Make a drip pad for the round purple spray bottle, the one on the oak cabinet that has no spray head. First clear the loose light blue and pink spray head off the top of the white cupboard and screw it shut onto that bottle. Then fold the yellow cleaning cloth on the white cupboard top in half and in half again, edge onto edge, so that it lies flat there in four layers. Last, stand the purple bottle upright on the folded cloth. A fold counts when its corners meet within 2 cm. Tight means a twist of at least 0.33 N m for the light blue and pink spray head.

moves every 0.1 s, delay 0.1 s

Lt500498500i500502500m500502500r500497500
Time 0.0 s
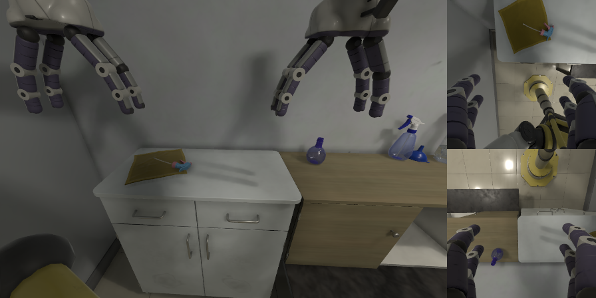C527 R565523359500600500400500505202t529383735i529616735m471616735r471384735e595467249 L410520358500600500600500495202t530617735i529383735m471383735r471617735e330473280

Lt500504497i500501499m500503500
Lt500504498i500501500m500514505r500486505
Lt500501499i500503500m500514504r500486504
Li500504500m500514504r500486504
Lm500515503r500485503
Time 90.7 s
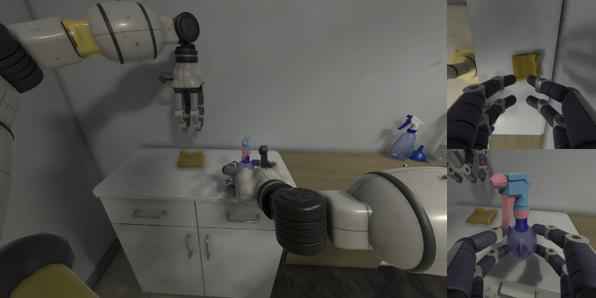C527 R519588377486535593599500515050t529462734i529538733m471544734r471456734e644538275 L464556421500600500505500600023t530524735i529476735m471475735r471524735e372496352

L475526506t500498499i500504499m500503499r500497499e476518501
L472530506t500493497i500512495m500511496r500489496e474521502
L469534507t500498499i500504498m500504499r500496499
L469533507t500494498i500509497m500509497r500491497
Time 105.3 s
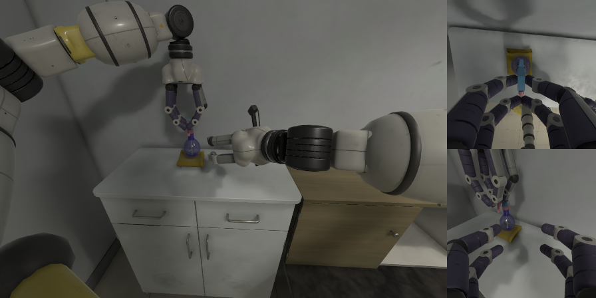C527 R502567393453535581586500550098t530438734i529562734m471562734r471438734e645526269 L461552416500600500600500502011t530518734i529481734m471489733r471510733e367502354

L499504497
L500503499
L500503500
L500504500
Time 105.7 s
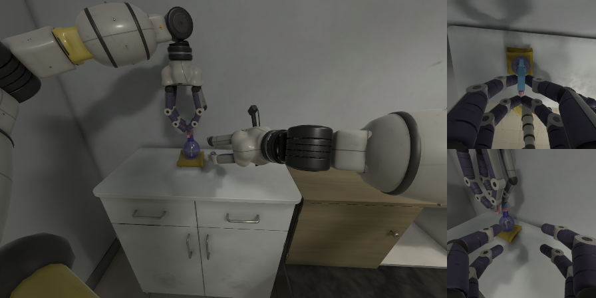C527 R502567393453535581586500550098t530438734i529562734m471562734r471438734e645526269 L461554415500600500600500502011t530518734i529481734m471489733r471510733e365502354

L500504501
L500503500
L500503500
L500503500
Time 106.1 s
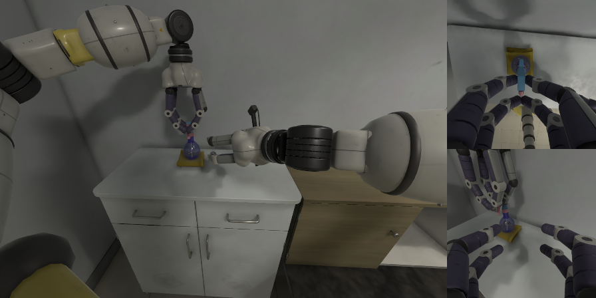C527 R502567393453535581586500550098t530438734i529562734m471562734r471438734e645526269 L461556415500600500600500502011t530518734i529481734m471489733r471510733e365503354

L500503500
L500503500
L500503500
L500504500
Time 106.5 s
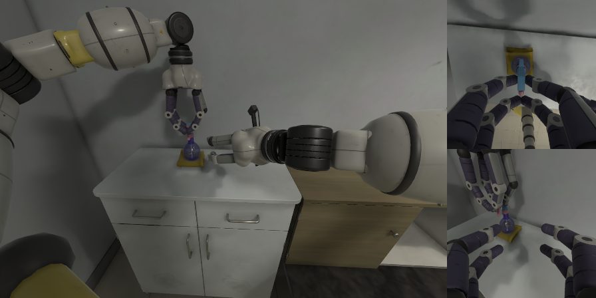C527 R502567393453535581586500550098t530438734i529562734m471562734r471438734e645526269 L461557415500600500600500502011t530517734i529481734m471489733r471510733e365503354

L500499500
hold
L500499500
hold
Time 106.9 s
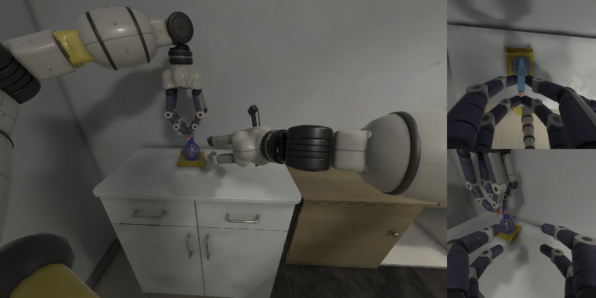C527 R502567393453535581586500550098t530438734i529562734m471562734r471438734e645526269 L461557415500600500600500502011t530518734i529481734m471489733r471510733e365503354

hold
hold
Lt500504499i500497500m500495502r500505501
hold
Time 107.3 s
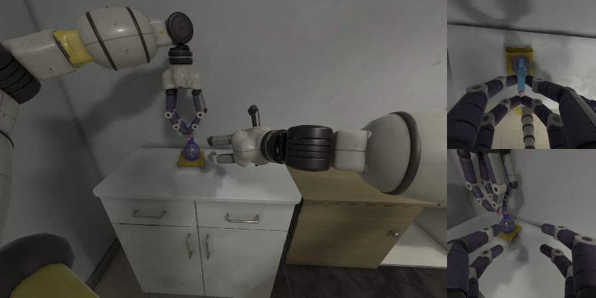C527 R502567393453535581586500550098t530438734i529562734m471562734r471438734e645526269 L461557415500600500600500502011t530518734i529481734m471489733r471510733e365503354

Lt500504499m500496501r500505501
Lt500505499i500497499
Lt500506500i500497499
Lt500508501i500496500
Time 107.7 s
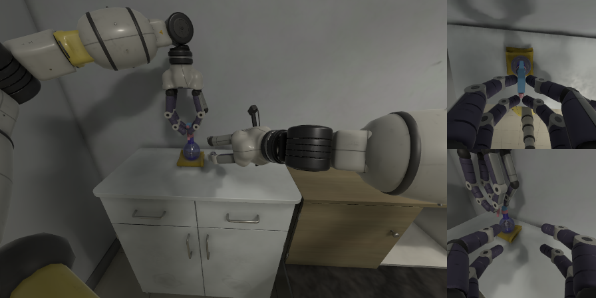C527 R502567393453535581586500550098t530438734i529562734m471562734r471438734e645526269 L461557415500600500600500502020t530523733i529478734m471485735r471515734e365503354

Lt500508502i500495501
Li500495501
Li500495501
Li500495500
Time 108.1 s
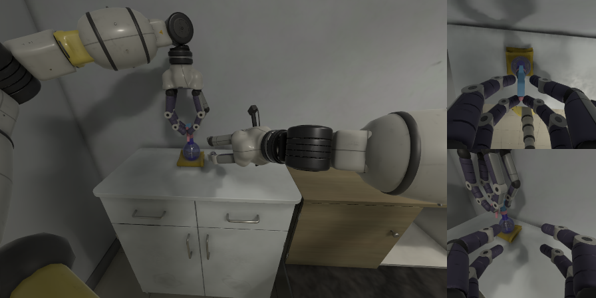C527 R502567393453535581586500550098t530438734i529562734m471562734r471438734e645526269 L461557415500600500600500502034t530532734i529473734m471485735r471515735e365503354

Li500495500
hold
L500500501t500495500i500504500m500505500r500495500
L499499505500499500500i500504500
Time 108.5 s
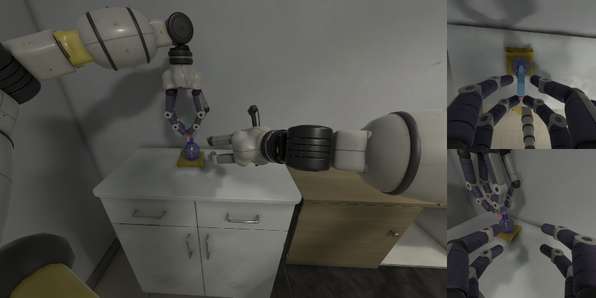C527 R502567393453535581586500550098t530438734i529562734m471562734r471438734e645526269 L461557415500600500600500502041t530533735i529467734m471485735r471515735e365503354

L498498508t500495500i500504500m500505500r500495500
L499499506t500495500i500504500r500497500
Lt500495500i500504500
Lt500495500i500504500m500503499
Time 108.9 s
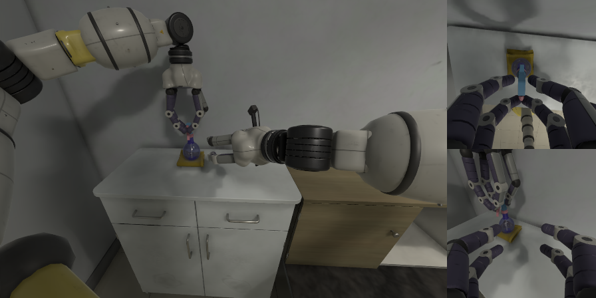C527 R502567393453535581586500550098t530438734i529562734m471562734r471438734e645526269 L460556418500600500600500503029t530527735i529472734m471488735r471511735e366503354

Lt500495500i500504500
Lt500495500i500504500
Lt500495500i500504500
Lt500495500i500504500
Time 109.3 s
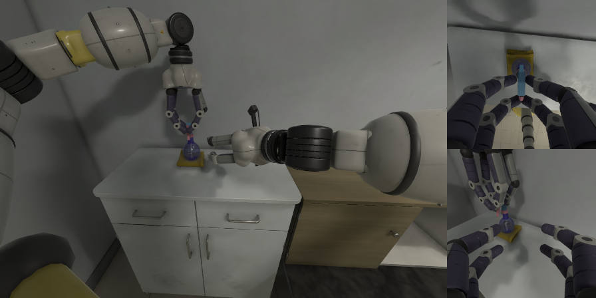C527 R502567393453535581586500550098t530438734i529562734m471562734r471438734e645526269 L460557418500600500600500503017t530520735i529477734m471489735r471511735e366503354

Lt500499500i500501500r500497499
Lt500496497i500506497m500508496r500491496
Lt500492496i500513495m500514494r500485493
Lt500489496i500516494m500518492r500481492
